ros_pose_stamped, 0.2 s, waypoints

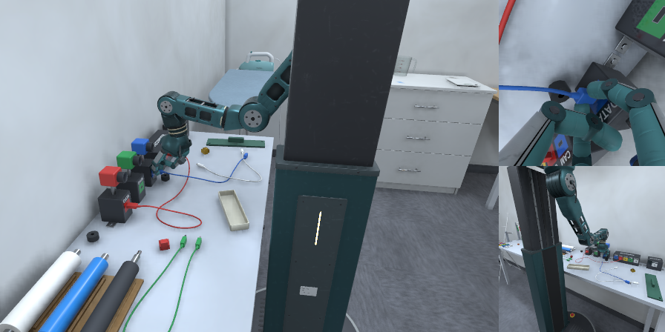R 116 498 52, 0 48 -88, 1 88 48, 24, tips 0 30 107, 13 8 151, -14 8 152. Base. Camera -884 119 596, 89 7 -45, 10 -99 4
pose: {position: {x: 0.1165, y: 0.4981, z: 0.0516}, orientation: {x: 0.004, y: 0.969, z: 0.246, w: 0.001}}
gripper: {position: 0.0239}
thumb: {thumb_x: 0.0000, thumb_y: 0.0297, thumb_z: 0.1069}
index: {index_x: 0.0134, index_y: 0.0078, index_z: 0.1514}
middle: {middle_x: -0.0135, middle_y: 0.0078, middle_z: 0.1515}
base: {forward: 0.0000, left: 0.0000, turn_left: 0.000}

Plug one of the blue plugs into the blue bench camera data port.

pose: {position: {x: 0.1169, y: 0.5071, z: 0.0482}, orientation: {x: 0.004, y: 0.955, z: 0.296, w: 0.002}}
gripper: {position: 0.0093}
thumb: {thumb_x: 0.0000, thumb_y: 0.0297, thumb_z: 0.1076}
index: {index_x: -0.0043, index_y: -0.0025, index_z: 0.1411}
middle: {middle_x: 0.0050, middle_y: -0.0029, middle_z: 0.1405}
